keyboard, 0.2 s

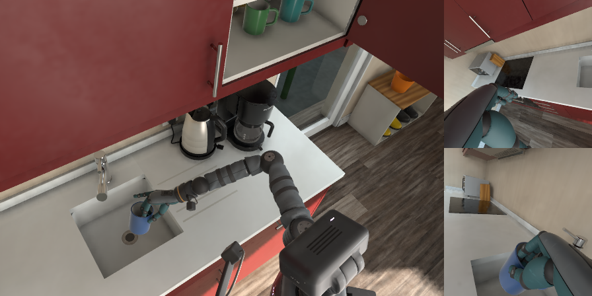R -137 1161 593, -39 83 -40, -92 -35 17, 0, tips 19 43 123, 20 65 129, 5 51 119, -12 47 115, -36 121 88. L -31 656 132, 0 100 0, 99 0 -16, 96, tips 15 12 123, 21 -106 124, 4 -106 125, -13 -107 122, -28 -104 102. Camera 1484, 8 78 63, 99 -10 0

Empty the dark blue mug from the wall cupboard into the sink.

R> a28 f25 w3 k9 e5 j1
